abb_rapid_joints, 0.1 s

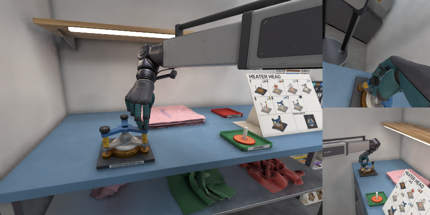R joints -32 87 192 31 -107 -123, 512 387 117, 1 1 -100, -93 36 -1, 20, tips 15 29 122, 24 64 122, 6 65 123, -8 29 64, -17 31 56. Torso joints 715. Base. Camera 68 422 291, 95 -18 -26, -18 -98 2
MoveAbsJ [-32.1,86.9,192.3,30.7,-107.5,-122.8], vmax, fine, tool0;
g_MoveTo 20.2;
Set_thumb [15.0,28.9,121.6];
Set_index [23.8,63.7,122.0];
Set_middle [6.1,64.6,122.8];
Set_ring [-7.7,29.0,64.1];
Set_little [-17.0,31.1,56.3];
Set_torso [714.9];
Set_base [0.0,0.0,0.0];

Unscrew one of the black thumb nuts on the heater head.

MoveAbsJ [-33.8,87.0,212.9,26.3,-114.0,-133.0], vmax, fine, tool0;
g_MoveTo 5.7;
Set_thumb [15.2,46.4,115.6];
Set_index [22.4,58.3,120.7];
Set_middle [5.7,53.7,118.7];
Set_ring [-7.8,29.3,63.2];
Set_little [-16.6,31.2,56.9];
Set_base [0.1,0.1,0.0];
